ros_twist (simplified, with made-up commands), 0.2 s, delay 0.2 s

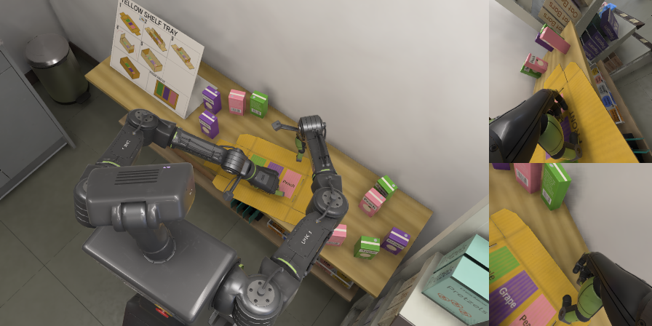R 603 -55 847, -33 -13 -94, 87 36 -35, 29, tips 16 17 107, 16 77 107, 6 44 75, -10 41 66, -22 39 60. L 446 -22 800, 25 4 -97, -16 99 0, 30, tips 15 -17 107, 16 -78 107, 6 -44 75, -10 -40 66, -21 -39 59. Base. Camera -95 -287 2116, 39 26 -88, 53 -85 -1

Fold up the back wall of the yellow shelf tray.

right_twist: {linear: {x: -0.079, y: -0.009, z: -0.029}, angular: {x: 0.00, y: 0.00, z: 0.00}}
right_gripper: {position: 0.029}
right_thumb: {thumb_x: 0.000, thumb_y: 0.000, thumb_z: 0.000}
right_index: {index_x: 0.000, index_y: 0.000, index_z: 0.000}
right_middle: {middle_x: 0.000, middle_y: 0.000, middle_z: 0.000}
right_ring: {ring_x: 0.000, ring_y: 0.000, ring_z: 0.000}
right_little: {little_x: 0.000, little_y: 0.000, little_z: 0.000}
left_twist: {linear: {x: 0.000, y: 0.000, z: 0.000}, angular: {x: 0.00, y: 0.00, z: 0.00}}
left_gripper: {position: 0.033}
left_thumb: {thumb_x: 0.000, thumb_y: 0.000, thumb_z: 0.000}
left_index: {index_x: 0.000, index_y: 0.000, index_z: 0.000}
left_middle: {middle_x: 0.000, middle_y: 0.000, middle_z: 0.000}
left_ring: {ring_x: 0.000, ring_y: 0.000, ring_z: 0.000}
left_little: {little_x: 0.000, little_y: 0.000, little_z: 0.000}
cmd_vel: {linear: {x: 0.000, y: 0.000}, angular: {z: 0.00}}
